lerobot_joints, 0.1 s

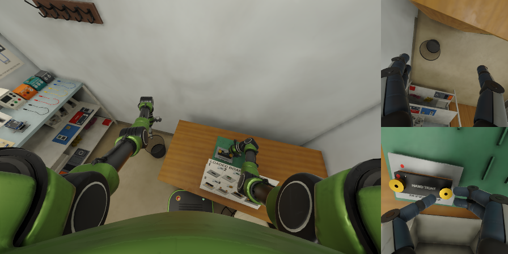R joints 24 10 56 38 -84 60, 455 -315 55, 0 0 -100, -7 -100 0, 29, tips 0 -23 130, 12 23 131, -12 23 131. L joints 8 39 37 -6 -116 -9, 596 305 204, 0 0 -100, -100 0 0, 126, tips 0 75 145, 12 -74 147, -12 -74 147. Torso joints 822. Base. Camera 103 2 1062, 52 2 -86, 3 -100 0
{"right_j1.pos": 24.2, "right_j2.pos": 10.2, "right_j3.pos": 56.1, "right_j4.pos": 37.5, "right_j5.pos": -83.7, "right_j6.pos": 59.6, "right_grip.pos": 23, "right_thumb_x.pos": 0.0, "right_thumb_y.pos": -23.2, "right_thumb_z.pos": 129.7, "right_index_x.pos": 11.5, "right_index_y.pos": 22.8, "right_index_z.pos": 130.5, "right_middle_x.pos": -11.5, "right_middle_y.pos": 23.0, "right_middle_z.pos": 130.7, "left_j1.pos": 8.2, "left_j2.pos": 39.2, "left_j3.pos": 37.0, "left_j4.pos": -5.8, "left_j5.pos": -115.8, "left_j6.pos": -8.9, "left_grip.pos": 100, "left_thumb_x.pos": 0.0, "left_thumb_y.pos": 75.2, "left_thumb_z.pos": 145.4, "left_index_x.pos": 11.5, "left_index_y.pos": -74.1, "left_index_z.pos": 146.5, "left_middle_x.pos": -11.5, "left_middle_y.pos": -74.1, "left_middle_z.pos": 146.5, "t1.pos": 821.9, "forward.pos": 0.0, "left.pos": 0.0, "turn_left.pos": 0.0}

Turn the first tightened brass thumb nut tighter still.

{"right_j1.pos": 21.3, "right_j2.pos": 13.0, "right_j3.pos": 54.6, "right_j4.pos": 31.2, "right_j5.pos": -93.5, "right_j6.pos": 47.7, "right_grip.pos": 23, "right_thumb_x.pos": 0.0, "right_thumb_y.pos": -22.9, "right_thumb_z.pos": 129.4, "right_index_x.pos": 11.5, "right_index_y.pos": 22.9, "right_index_z.pos": 130.7, "right_middle_x.pos": -11.5, "right_middle_y.pos": 22.7, "right_middle_z.pos": 130.6, "left_j1.pos": 8.2, "left_j2.pos": 39.4, "left_j3.pos": 36.7, "left_j4.pos": -5.8, "left_j5.pos": -115.6, "left_j6.pos": -8.8, "left_grip.pos": 100, "left_thumb_x.pos": 0.0, "left_thumb_y.pos": 75.2, "left_thumb_z.pos": 145.4, "left_index_x.pos": 11.5, "left_index_y.pos": -74.1, "left_index_z.pos": 146.5, "left_middle_x.pos": -11.5, "left_middle_y.pos": -74.1, "left_middle_z.pos": 146.5, "t1.pos": 821.9, "forward.pos": -0.2, "left.pos": 0.0, "turn_left.pos": 0.0}
